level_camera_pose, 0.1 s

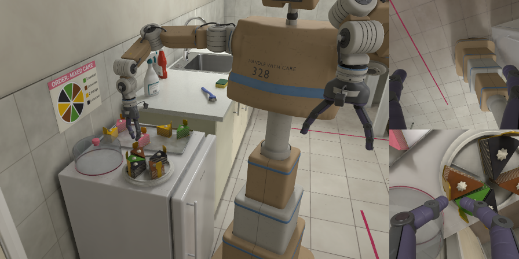R -268 689 1204, 6 99 -10, 63 -12 -76, 14, tips 0 -16 146, 0 15 147. L 337 381 660, 0 100 0, -85 0 52, 126, tips 0 75 146, 0 -74 147. Base. Camera 824, 0 48 88, 100 1 0
R433672551506599490563488424014t500500500i500500500 L584595415500600500415500552126t500500500i500500500 B500500500

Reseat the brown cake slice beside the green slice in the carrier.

R433672551506599490564488424014
